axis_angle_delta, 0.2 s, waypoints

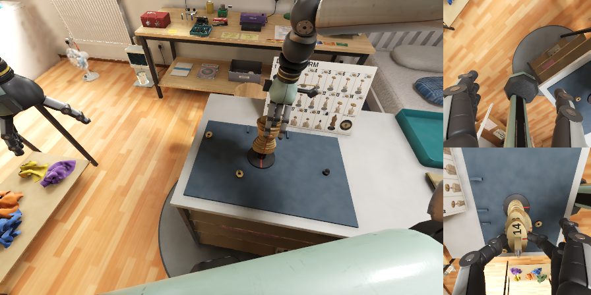R 526 -269 238, 0 6 -100, -95 31 2, 30, tips 0 -25 145, 23 78 145, 0 23 146, -23 82 144. L 496 344 331, 1 1 -100, 40 -92 0, 126, tips 0 76 145, 23 -74 147, 0 -74 147, -23 -74 147. Base. Camera 98 -14 678, 60 -11 -79, -19 -98 0

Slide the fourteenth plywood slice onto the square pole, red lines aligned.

right position: 0.0 0.0 0.0; rotation: -0.77 -0.63 -0.13 0.7; gripper: 3.2; thumb: 0.0 -0.1 0.0; index: 0.0 0.0 0.0; middle: 0.0 0.1 0.0; ring: 0.0 0.0 0.0
left position: 0.1 0.0 0.0; rotation: -0.08 0.25 -0.97 0.4
base: 0.0 0.0 0.0
